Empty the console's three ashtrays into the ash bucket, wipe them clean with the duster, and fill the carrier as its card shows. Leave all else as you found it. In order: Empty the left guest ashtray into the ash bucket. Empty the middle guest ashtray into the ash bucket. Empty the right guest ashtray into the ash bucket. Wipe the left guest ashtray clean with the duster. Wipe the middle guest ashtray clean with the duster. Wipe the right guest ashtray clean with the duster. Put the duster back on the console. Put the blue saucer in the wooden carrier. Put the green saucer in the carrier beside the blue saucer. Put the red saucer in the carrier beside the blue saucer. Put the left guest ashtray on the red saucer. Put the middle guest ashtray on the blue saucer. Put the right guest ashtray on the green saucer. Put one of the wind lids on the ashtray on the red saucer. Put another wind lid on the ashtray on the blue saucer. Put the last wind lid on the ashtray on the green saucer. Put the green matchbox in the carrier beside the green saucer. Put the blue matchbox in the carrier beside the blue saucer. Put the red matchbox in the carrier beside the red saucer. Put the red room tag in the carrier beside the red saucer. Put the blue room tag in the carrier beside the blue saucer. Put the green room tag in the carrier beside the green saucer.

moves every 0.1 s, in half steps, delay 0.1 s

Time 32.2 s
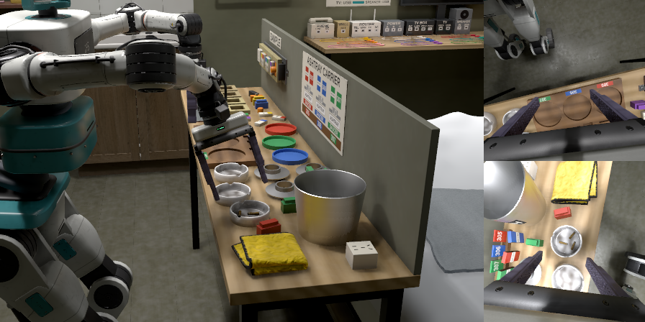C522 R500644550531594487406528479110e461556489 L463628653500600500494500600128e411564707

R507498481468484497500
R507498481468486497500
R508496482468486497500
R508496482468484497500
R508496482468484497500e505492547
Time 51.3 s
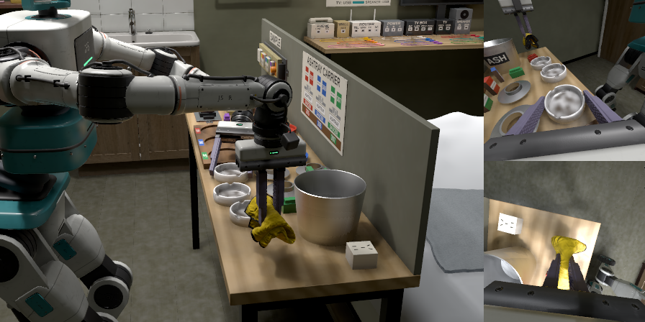C522 R514636498501600501402501478018e447561464 L493654599484550415402500519096e438594681

R480482597503512497500
R479494602504512499500
R481500604504512499500e524492535
R479502605506512497500e525488539
R478500604504514496500e525492542
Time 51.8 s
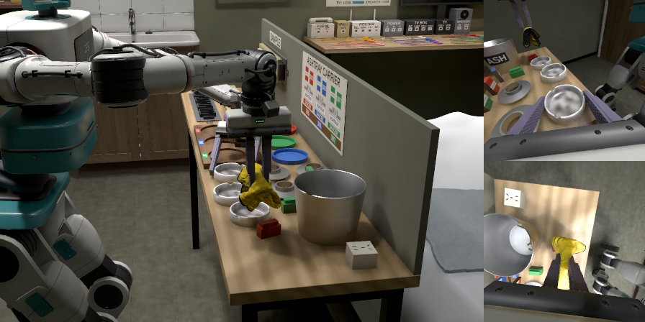C522 R509630524502600502401502488018e453557472 L493654599484550415402500519096e438594681

R478500601503514497500
R479500602504514499500
R481500604506514497500
R481500604504514496500e523494558
R479500602504514496500e522490566
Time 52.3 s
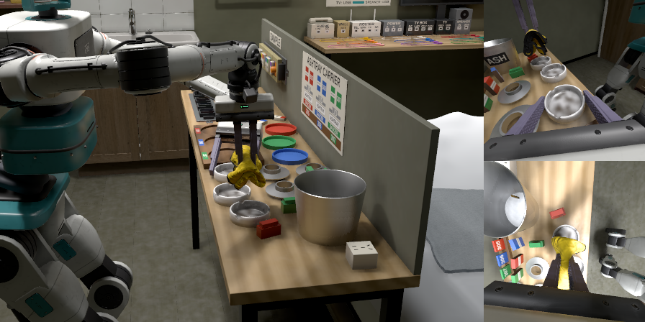C522 R503630552505600505400505499018e460556486 L493654599484550415402500519096e438594682

R479498602504514496500e519494569
R479498602503514497500e516498574
R479500602504514499500e513498580
R479500602506514497500
R481510598504514496500
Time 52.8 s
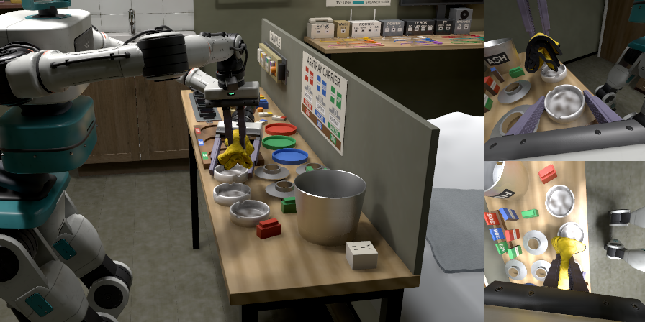C522 R497630581507599507401507511018e465555507 L493654599484550415402500519096e438594681

R481526593504514496500
R487552569503510497500
R495576534e500536533
R500582508e501534513
R500568500
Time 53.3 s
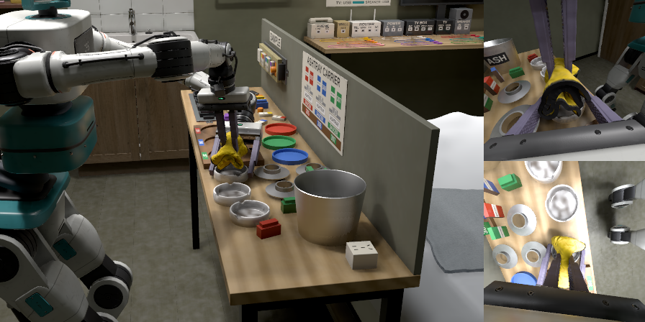C522 R493641601510599508402508519018e466561525 L493654599484550415402500519096e438594681

R500540500501504499500
R501516499
R501504499
hold
hold
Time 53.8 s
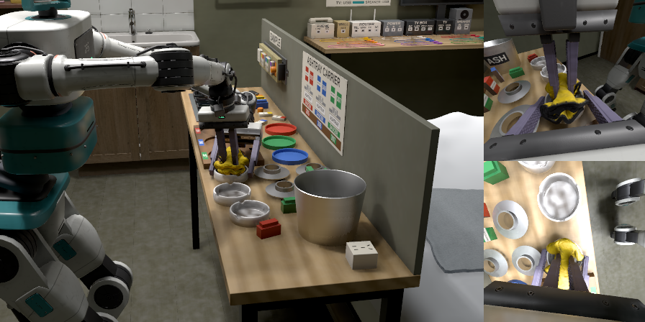C522 R493651602511599509402509520018e466566525 L493654599484550415402500519096e438594682

R500512500
R503522500
R518518505
R528512513
R507510520
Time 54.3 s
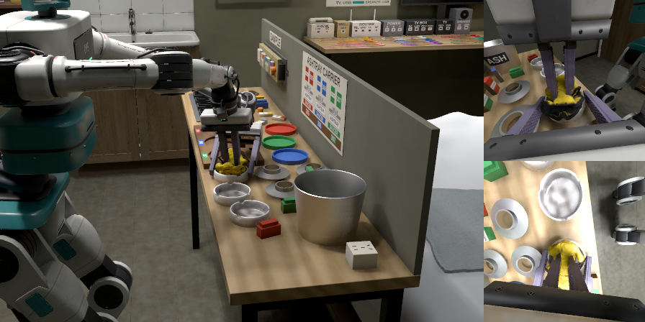C522 R495653602510599509402508520018e466568527 L493654599484550415402500519096e438594681

R480508523
R463510509
R458510489
R470510470
R495510459e505496463
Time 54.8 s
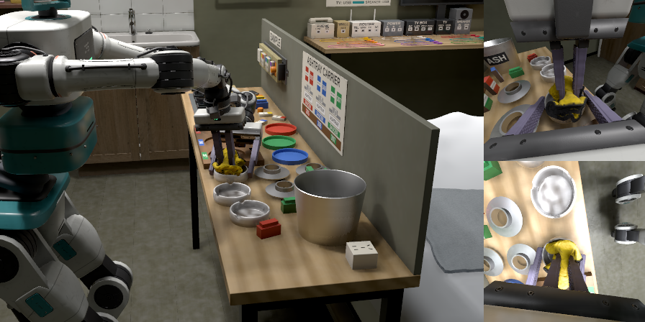C522 R490653603512599510403510520017e466567527 L492654599484550415402500519096e438594682

R520510463e502498479
R537510478e502506496
R540510502e497510524
R531510523
R510510534
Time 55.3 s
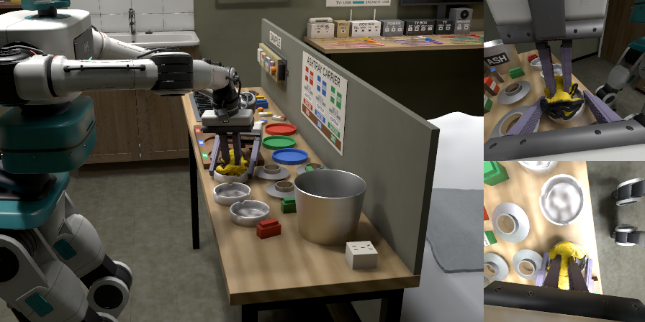C522 R496653600509599510402507520017e466567524 L493654598484550415402500518096e438594681

R485510535
R466510520
R455510501
R463510477
R484510461
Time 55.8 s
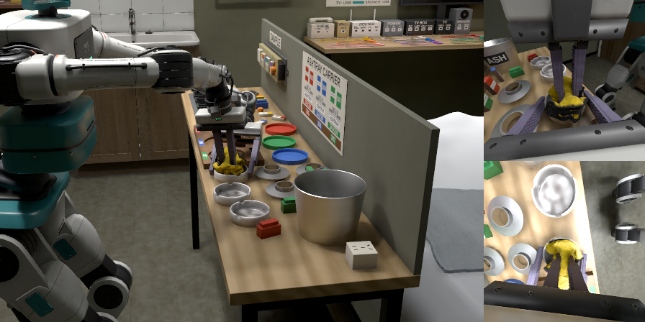C522 R491653604512599509403510520017e465567528 L492654599484550415402500519096e438594681

R510510461
R533510471e502502487
R540510494e499504517
R537510515
R517510531
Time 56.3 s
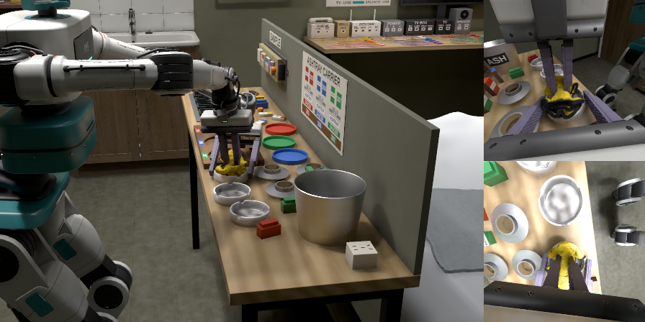C522 R495653600510599510402507520017e466567523 L493654598484550415402500518096e438594681

R495510537
R472510525
R457510509
R461510484
R475510466e505490463
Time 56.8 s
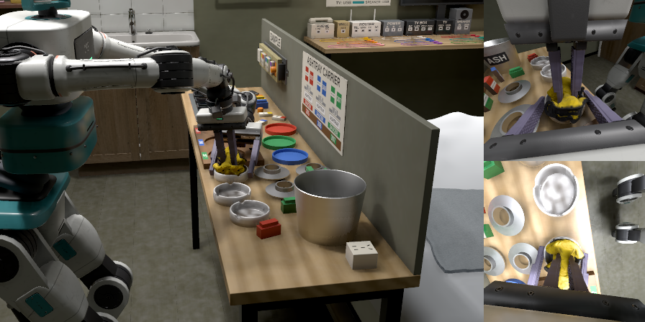C522 R491653604512599509403510520017e465567528 L493654599484550415402500519096e438594682

R502510460
R523510463
R538510485
R541510506
R526510525
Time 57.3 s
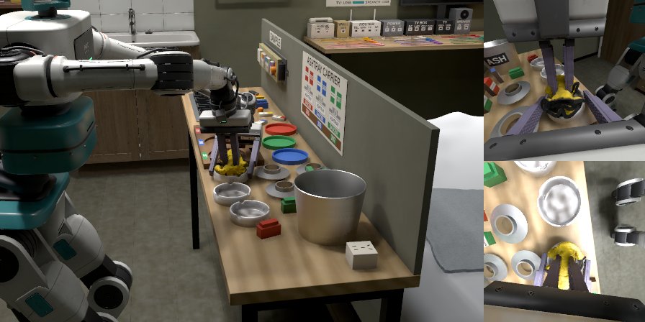C522 R495653599510599510402507520018e466567522 L493654598484549415402500519096e438595681

R507510537
R481510530
R461508516
R456510494e505492482
R465510473e505490463
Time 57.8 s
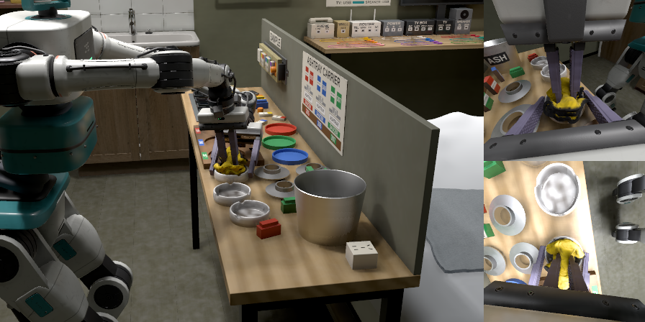C522 R492653604512599509403510521017e465568529 L493654599484550415402500519096e438594682

R492510461e505494463
R516510458
R532510476
R541510498
R533510521
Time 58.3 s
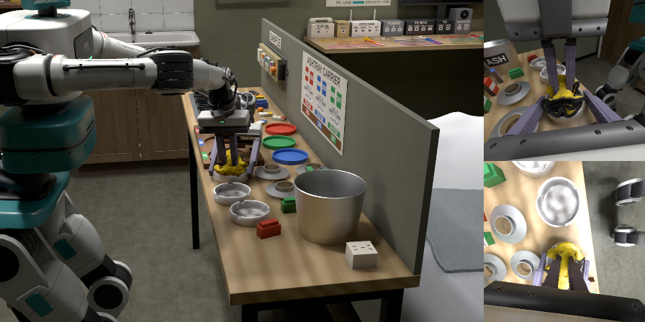C522 R494653599510599511402508520018e466566522 L492654598484549415402500519096e438594681

R515510535
R490510533
R468508524
R459510502
R460510480
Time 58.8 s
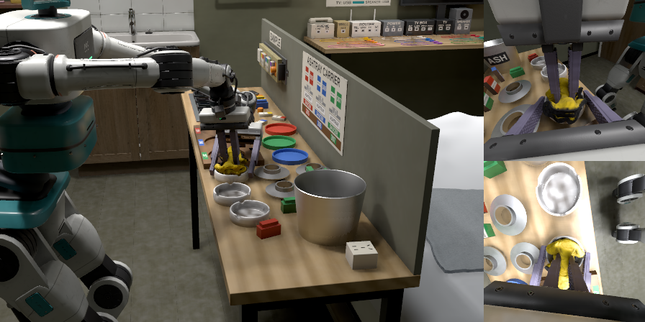C522 R493653605512599508403510520017e465568529 L493654599484550415402500519096e438594681

R479510465e505492463 Le500504500
R505510461e503492468
R528510469
R542510487
R538510512
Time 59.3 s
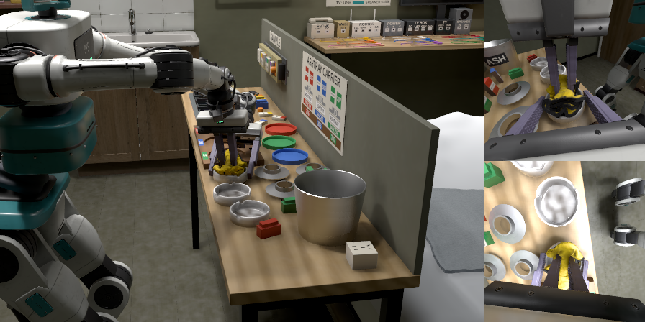C522 R493653599510599511402508520018e466566522 L492654598484549415402500519096e438595681

R523510531
R500510535
R476508530
R461508511
R457510491
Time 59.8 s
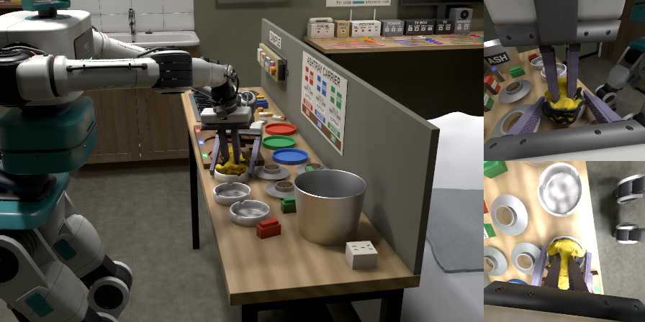C522 R494653605511599508403510521017e465568530 L493654599484550415402500518096e438594682

R470510470e506492468
R495510459e505494463
R520510463e503500476
R537510478
R540510502
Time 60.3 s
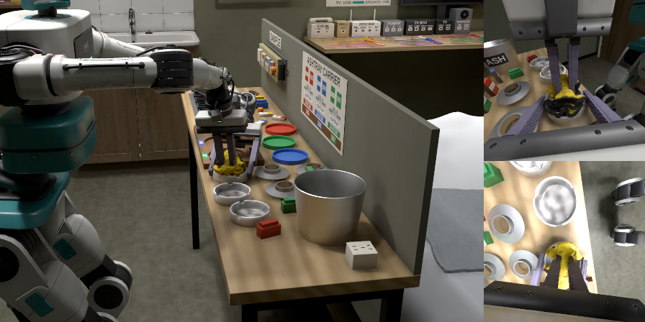C522 R492653599510599511402508520018e466566522 L492654598483549415402500519096e438594681

R530508521
R503500516
R480490505
R480482499
R493472498
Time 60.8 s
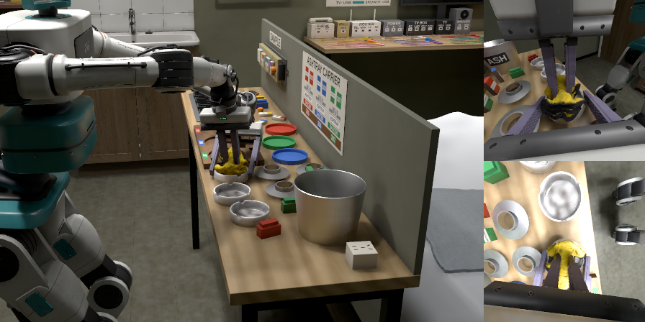C522 R493651602511599509402509520018e466566526 L493654599484550415402500519096e438594681

R499454493
R501438480
R501446450e500460446
R504466421e500470425
R503484405e496482412
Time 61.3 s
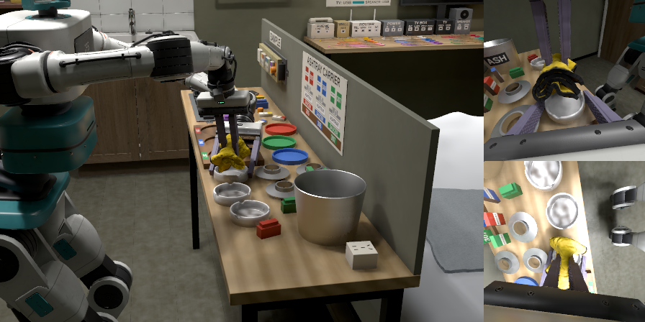C522 R493639594511599509402509520018e466559518 L493654599484550415402500519096e438594681

R502496404e492492413
R503500411e487494420
R503502422e485496433
R501502445
R500500467
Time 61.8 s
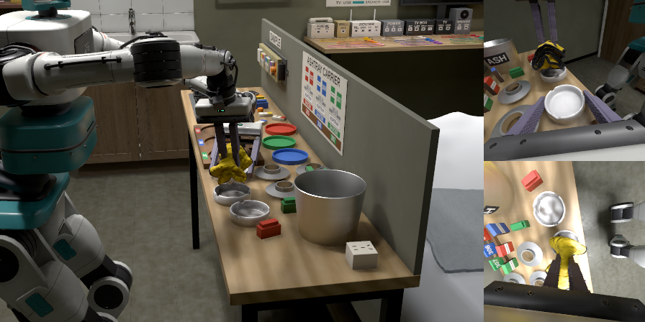C522 R494637570511599510402509520018e463556495 L493654599484550415402500519096e438594681

R501500486
hold
hold
hold
hold
R499500490 L500500500500500500510
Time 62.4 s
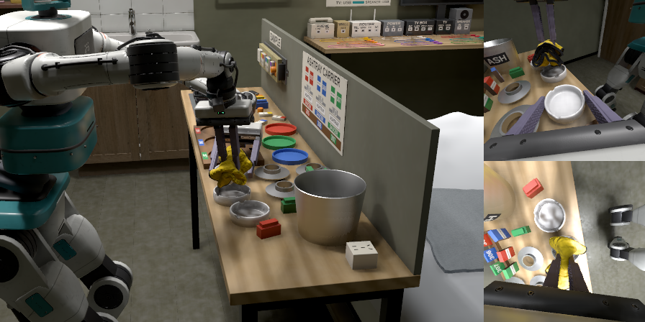C522 R494637567511599509402509520018e462556492 L493654599484550415402500519096e438594682

R497500476499502499500 L500498500500500500508
R492500459497502497500 L500490500
R490498447 L500474500500500500514
R491498454496502498500 L500452494e499470514
R494500470 L500438482
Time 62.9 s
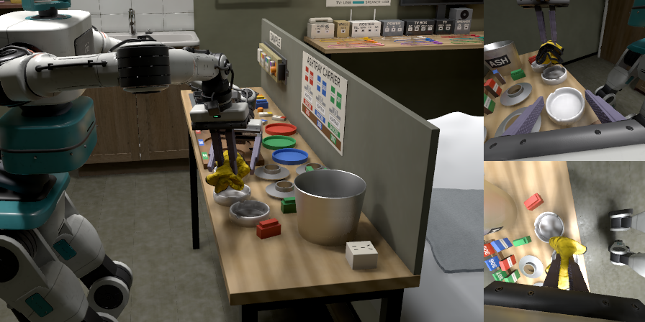C522 R493637557512599508403510521018e459556484 L493650599484550415402500519106e437593682

R498502486 L502452452500500500500
L504476418
L504492400
L502498401
L502500409
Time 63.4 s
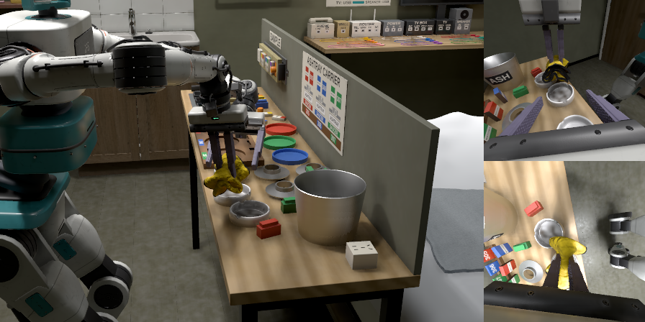C522 R492638555512599506403511521018e458555481 L493641580484550415402500519110e442589678

L503500422
L503506446e517500468
L501510472
L502506490
hold
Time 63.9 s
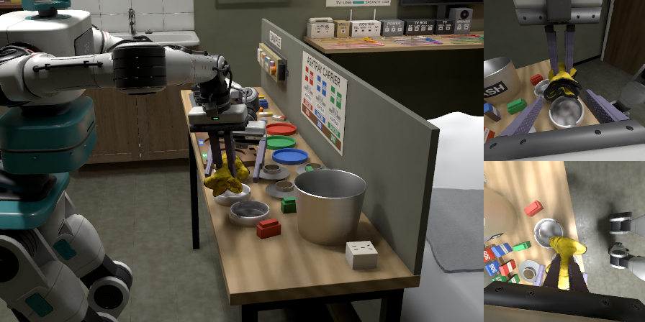C522 R492638555512599506403511520018e458555482 L494642565484550415402500519110e448590668

L500500500
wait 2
L500512500
R501500501 L500526500
R504500510 L500538500
R505500523 L500544500
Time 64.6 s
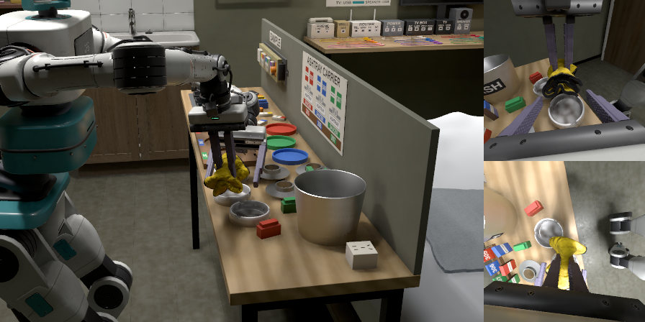C522 R492638555512599506403511521018e458555482 L494646564484550415402500519110e448592667

R508502541e516496539 L501538501
R510510556500500497500e520498552 L500528500500500500460
R509534549 L500516500500500500460
R507558529 L499506501501500499460
R504560510 L500500500
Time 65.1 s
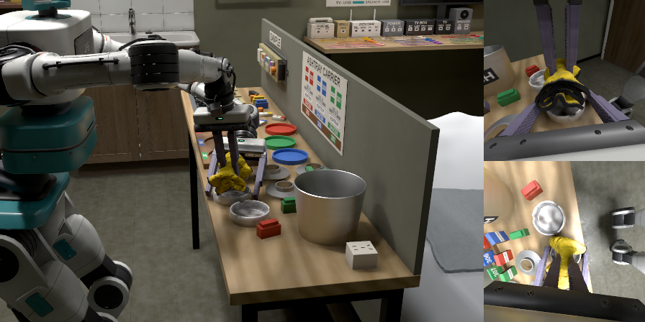C522 R494643566512599506403511520018e462557492 L494654565484550415402500519108e447597664

R500548503 L500500500500498500460
R500526500 L500500500500498500490
L500500500500500500490
L500500500500502500490
hold
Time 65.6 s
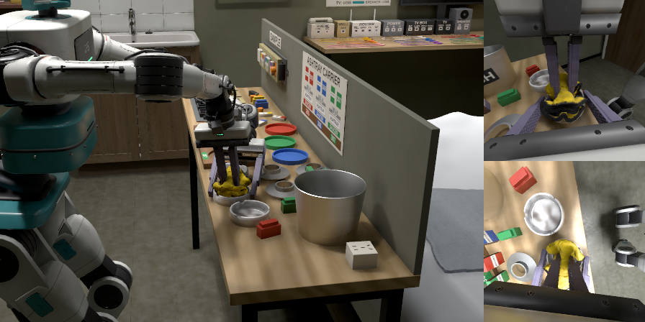C522 R494651567513599506403511520018e464563494 L494654564484550415402500518095e447597665

hold
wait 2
R500510500
R504520502
R519516507
R528510513
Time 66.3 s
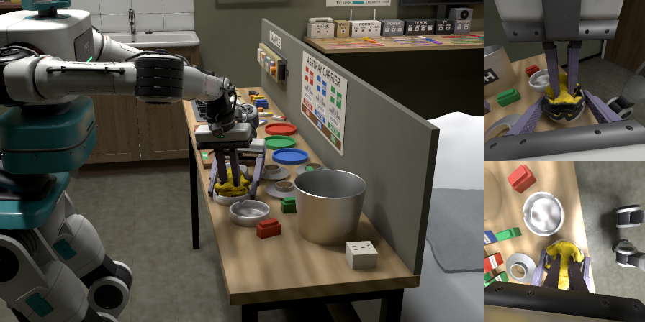C522 R495653567513599506403511520018e464563495 L494654564484550415402500519095e447597664

R507510520
R480510523e503498516
R461510511e500496500
R457510491e494496476
R472510469e490498466
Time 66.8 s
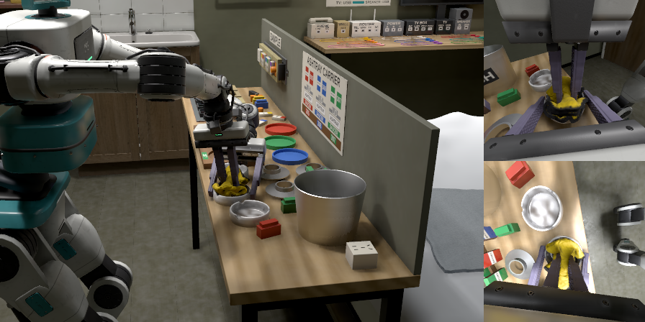C522 R493653570514599506403513521017e465563498 L494654565484550415402500519096e447596664

R494510457e490502466
R520510463e494504478 L506500500500498500500
R537512478e500504500 L506500503
R538510503
R531510523
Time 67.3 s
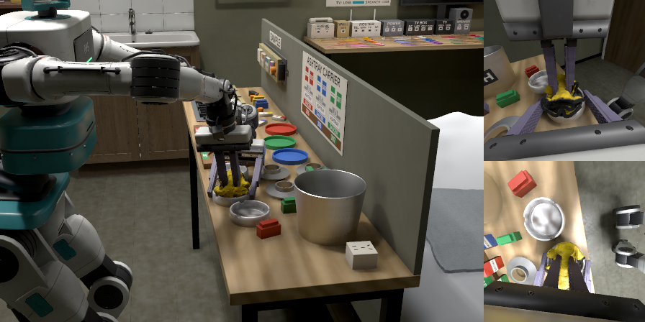C522 R496653565512599508403510520017e463563492 L494654564484550415402500518095e447597664

R510510534
R485510537
R465510521
R456510499
R464510476
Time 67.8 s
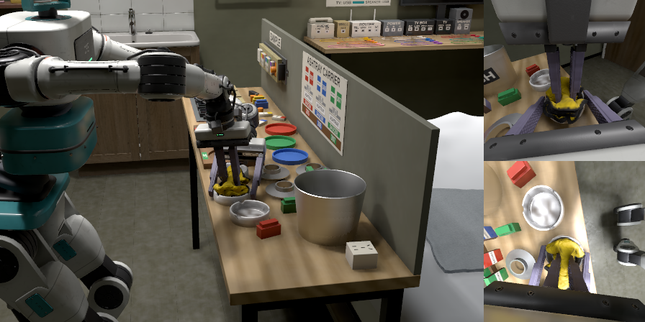C522 R494653570514599506403513521017e465563498 L494654565484551415402500518096e447597665

R484510461
R510512461e493500474
R530512470e498500491
R540510494
R536510516
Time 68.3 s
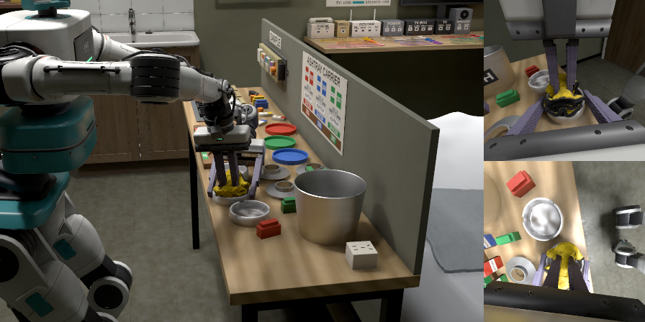C522 R495653564512599508403511520018e463562491 L494654564484550415402500518095e447597664

R517510531
R495510537
R473510527
R457510509
R461510484
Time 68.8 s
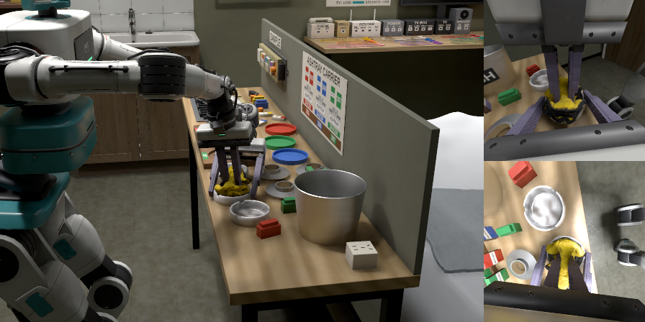C522 R494653570514599505403513521017e465563498 L494654565484551415402500518095e447596665

R475510466e490494466
R499510460
R523512463
R538510485
R541510506
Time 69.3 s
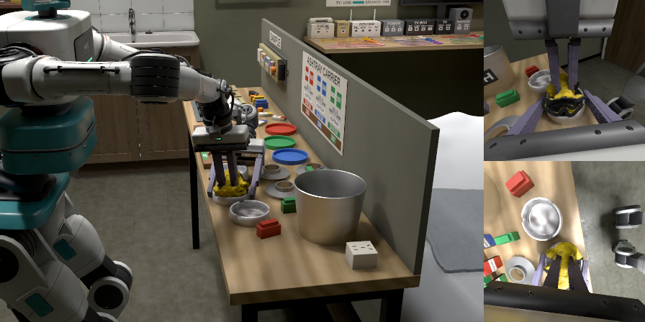C522 R494653564513599508403511520018e463562491 L494654564484550415402500518095e447597664

R524510527
R505510538
R481510533
R462510518e501496504
R458510492e495494480
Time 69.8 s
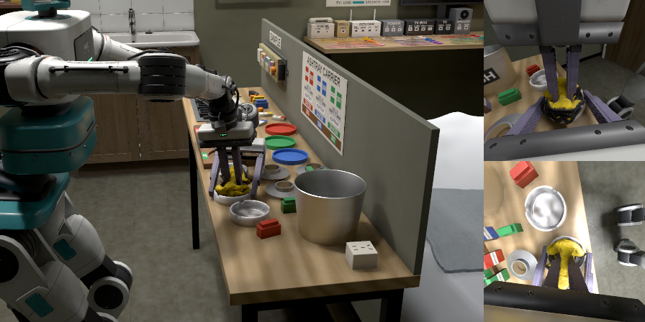C522 R495653570514599505403512521017e465563498 L494654565485551415402501518095e447596665

R466510471e491498463
R491510460e490502466
R515512460e491500473
R534510478
R543510496
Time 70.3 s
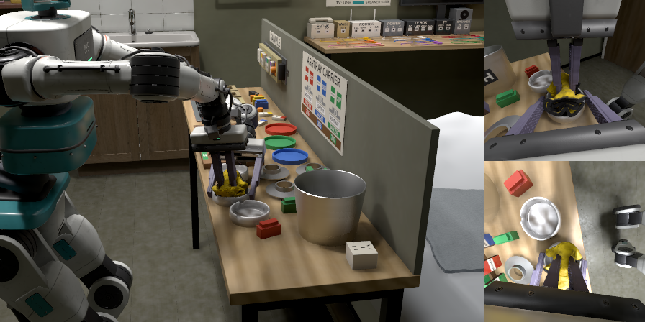C522 R493653564513599508403511520018e463562491 L493654564484550415402500519095e447597664

R532510520
R515510535
R490510533
R467510527
R457510504
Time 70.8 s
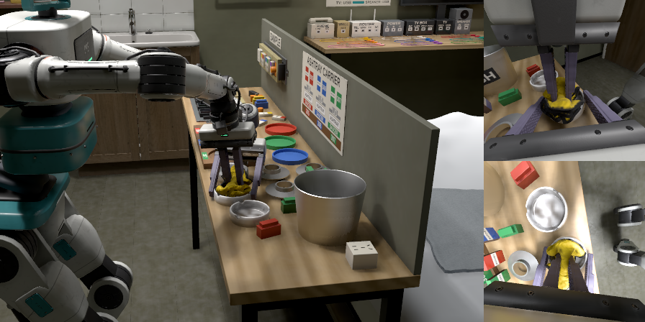C522 R496653570513599505403512521017e465563498 L494654565485550415402500518095e447597665

R460510480
R481510464e490494466
R505510458
R527512470
R540510488
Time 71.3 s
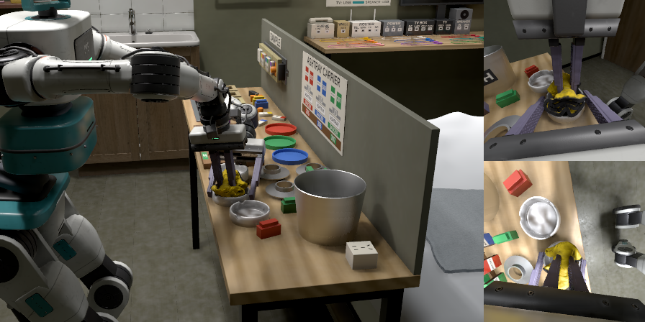C522 R493653565513599508403511520018e463562492 L493654564484550415402500519095e447597664

R536510513
R524510530
R500510535
R476510533
R460510512
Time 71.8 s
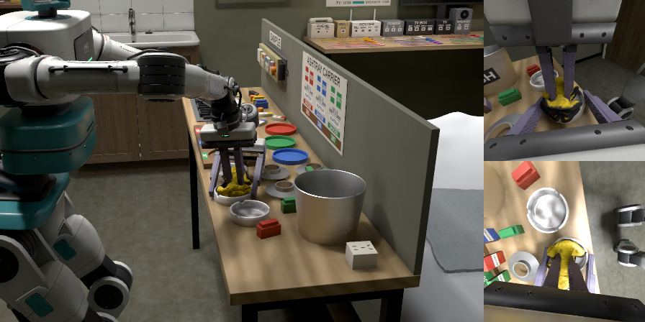C522 R497653570513599505403512521017e465563498 L494654565485550415402500518095e447597665

R458510489e494494476
R472510469e492496467
R492512459e490500466
R519512464e494506478
R538510479e500504500
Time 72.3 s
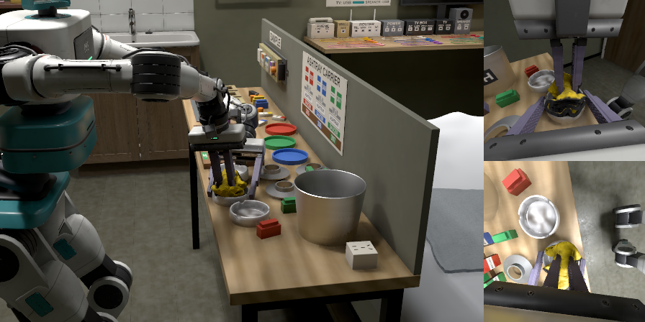C522 R492653565514599508403512520018e463562492 L493654564484550415402500519095e447596664

R540510502
R530508521
R503500516
R479490503
R477484499
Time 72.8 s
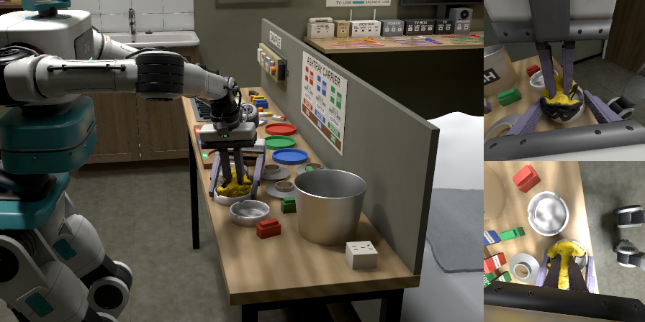C522 R496652567513599506403511520018e464562496 L494654564485550415402500518095e447597664

R492474500
R500452500
R503434497
R511428476e487462477
R519436453e481464461
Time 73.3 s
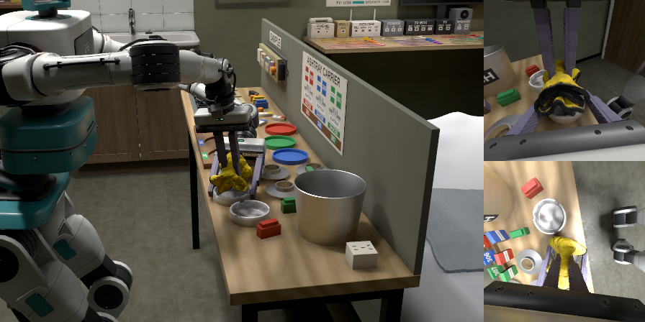C522 R495640566513599506403512520018e463557493 L494654565484550415402500519095e447597664

R528460429
R533486417
R534498418
R530502429
R522502450
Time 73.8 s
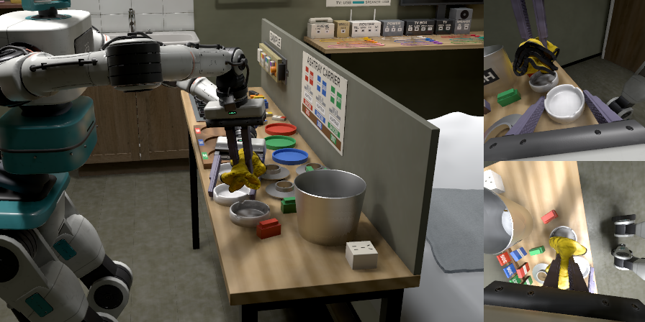C522 R503632546513599507403511520018e457554479 L494654565484550415402500518095e447597665

R513500470
R505500488
hold
hold
R500500500
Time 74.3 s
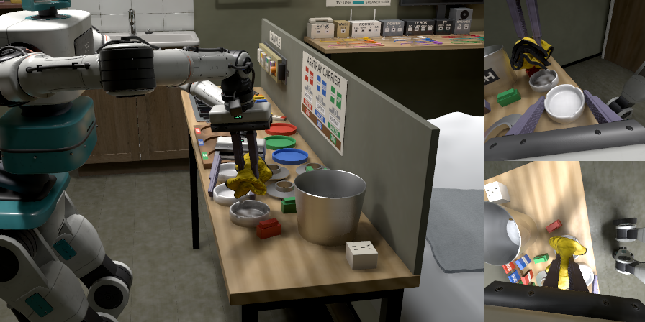C522 R505633540513599506403511520018e454555475 L494654565484550415402500518095e447597664

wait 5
R503500494500494503500 L500500500500500500515
R506500486497488506500e501494504 L500498500
R510500475495480507500 L500490500
R510498467494472508500 L500476500
R512500462492468510500 L502456496500498500500
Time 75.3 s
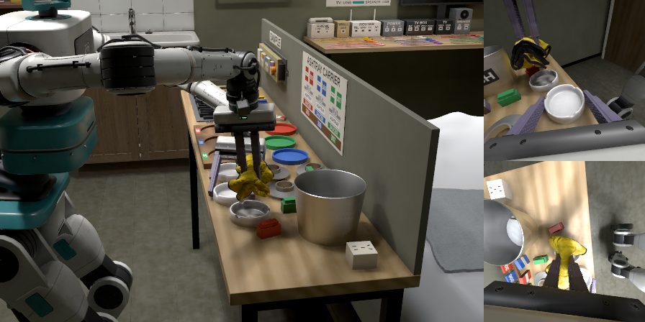C522 R507632537509599505401508511018e455554475 L494653565484550415402500518104e447596665

R512500465492468510500 L505442490500494500500
R508500474493474507500 L513450472500484500500
R507500481494480505500 L521470454500474500500
R503500489497488503500 L524488443499470501500
L527496443499468501500e513478485
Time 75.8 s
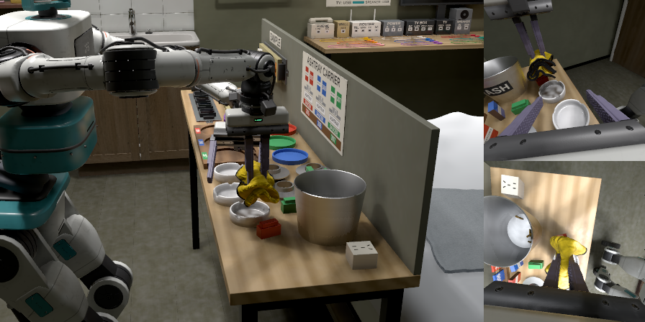C522 R509632529500600500401500487018e456556477 L497642559495550414400500507110e448590668

R500500500 L525500445500468500500e518470478
R500500500500496500500 L527500446501468499500
L524500446500468500500
L522500450500470500500
L517504468499480499500
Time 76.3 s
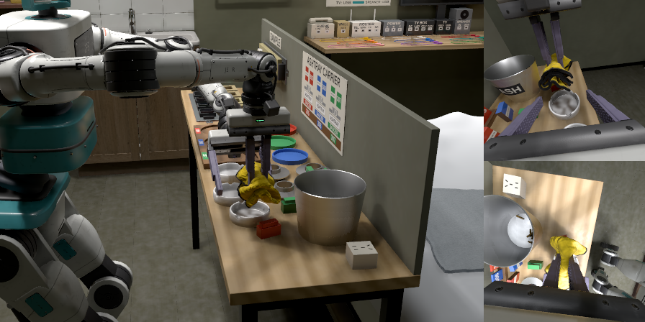C522 R509632529500600500401500485018e456556477 L504641543520550416403500476110e454581660

L512508484499490499500
L506508495
hold
hold
L500500500
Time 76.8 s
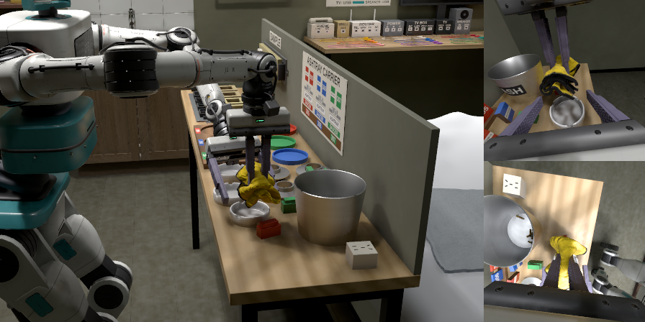C522 R509632529500600500401500485018e456556477 L506643538529550418406500467110e457575653

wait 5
L500512500
R499500501 L499526499
R497500511 L499538499
R492502524 L500542500
R484510544 L500538500
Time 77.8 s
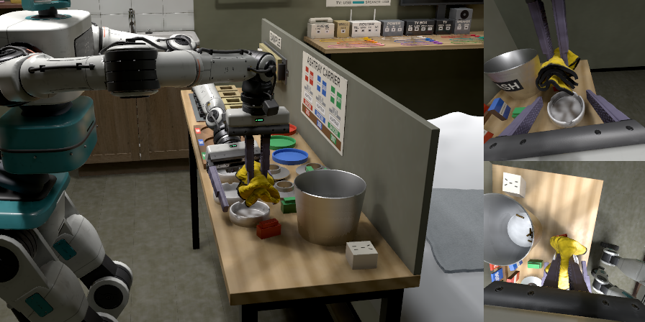C522 R509632530500600500401500485018e456556477 L506649538529550418406500467110e456580653

R479524557e517502531 L500528500500500500460
R485552543 L500516500501500501460
R493576522 L500506500500498500460
R498574507
R499558501 L500500500500500500460
